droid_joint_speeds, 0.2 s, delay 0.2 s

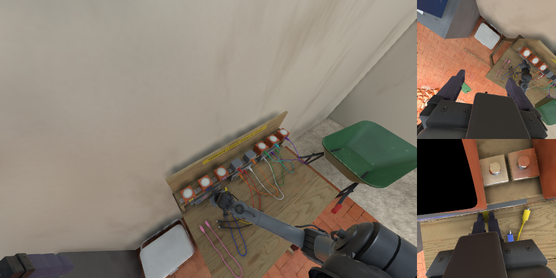R joints -12 20 -24 97 4 -53 31, 411 -217 55, 46 -2 -89, -4 -100 0, 12. L joints 162 43 -120 129 -77 53 -169, 321 210 653, 0 0 -100, 38 -92 0, 94. Torso joints 629. Base. Camera 221 -44 955, 50 -36 -79, -58 -81 0

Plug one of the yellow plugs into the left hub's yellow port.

[-0.01, 0.01, -0.02, -0.01, 0.03, 0.05, 0.00, 0.73, 0.00, 0.00, 0.00, 0.00, 0.00, 0.00, 0.00, 0.00, 0.000, 0.000, 0.000, 0.00]
